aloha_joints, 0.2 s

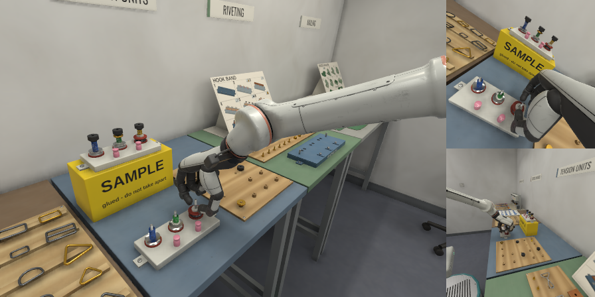R joints 11 2 112 -7 33 -2, 635 -78 29, 3 9 -100, 96 -29 0, 13, tips 25 41 155, 25 90 157, 9 62 98, -14 59 85, -31 56 77. Torso joints 334. Camera 369 363 441, 37 -83 -42, -90 -43 5
[0.189, 0.031, 1.960, -0.121, 0.574, -0.031, 0.10, 0.025, 0.041, 0.155, 0.025, 0.090, 0.157, 0.009, 0.062, 0.098, -0.014, 0.059, 0.085, -0.031, 0.056, 0.077, 0.334]

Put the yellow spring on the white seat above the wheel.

[0.189, 0.031, 1.960, -0.121, 0.574, -0.031, 0.10, 0.024, 0.042, 0.154, 0.025, 0.091, 0.156, 0.009, 0.062, 0.103, -0.014, 0.058, 0.091, -0.030, 0.056, 0.082, 0.334]
